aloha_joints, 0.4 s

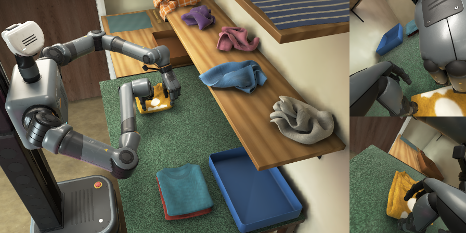R joints 57 38 -58 118 63 -62 12, 472 100 70, 2 6 -100, 29 96 6, 27, tips 17 16 124, 26 76 125, 6 44 75, -13 40 67. L joints 61 60 -56 102 93 -61 -19, 594 105 69, -2 4 -100, -35 93 4, 27, tips 17 -17 124, 26 -76 125, 6 -44 75, -13 -40 67. Torso joints 507. Base. Camera 353 -1076 1070, 16 72 -68, 97 -23 -2
[1.064, 1.044, -0.969, 1.787, 1.631, -1.056, -0.336, 0.28, 0.017, -0.017, 0.124, 0.026, -0.076, 0.125, 0.006, -0.044, 0.075, -0.013, -0.040, 0.067, 0.992, 0.669, -1.019, 2.066, 1.099, -1.077, 0.205, 0.28, 0.017, 0.016, 0.124, 0.026, 0.076, 0.125, 0.006, 0.044, 0.075, -0.013, 0.040, 0.067, 0.507, 0.000, 0.000, 0.000]

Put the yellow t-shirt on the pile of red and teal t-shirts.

[1.018, 1.122, -0.941, 1.832, 1.643, -1.040, -0.331, 0.28, 0.017, -0.017, 0.124, 0.026, -0.076, 0.125, 0.006, -0.043, 0.075, -0.013, -0.040, 0.067, 1.027, 0.604, -1.039, 2.017, 1.116, -1.078, 0.175, 0.28, 0.016, 0.017, 0.124, 0.026, 0.076, 0.125, 0.006, 0.043, 0.075, -0.013, 0.040, 0.067, 0.507, 0.000, 0.000, -0.054]
